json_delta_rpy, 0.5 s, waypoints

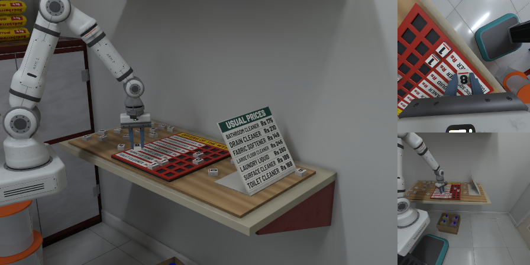R 440 -94 960, 0 1 -100, -94 35 0, 27. Base. Camera -110 -1522 1501, 47 82 -31, 86 -50 -1

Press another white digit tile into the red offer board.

{"arm": {"position": {"x": 37.7, "y": -114.4, "z": -10.0}, "rotation": {"roll": -0.4, "pitch": -0.2, "yaw": -38.5}, "grip": 0.16}, "base": {"forward": -0.1, "left": 0.0, "turn_left": 0.0}}
